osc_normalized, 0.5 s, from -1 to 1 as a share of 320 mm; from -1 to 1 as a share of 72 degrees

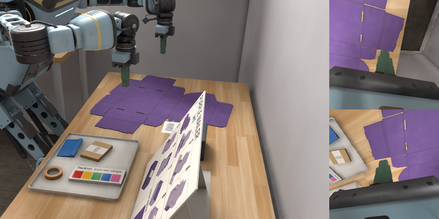R 494 -263 163, 1 0 -100, 14 99 0, 0. L 549 164 155, -1 0 -100, 12 99 0, 0. Base. Camera 815 -1403 656, -14 88 -45, 98 18 4

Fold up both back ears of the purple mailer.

[0.125, -0.023, -0.192, 0.000, 0.000, 0.000, 1.00, 0.132, -0.011, -0.181, 0.000, 0.000, 0.000, 1.00, 0.000, 0.000, 0.000]
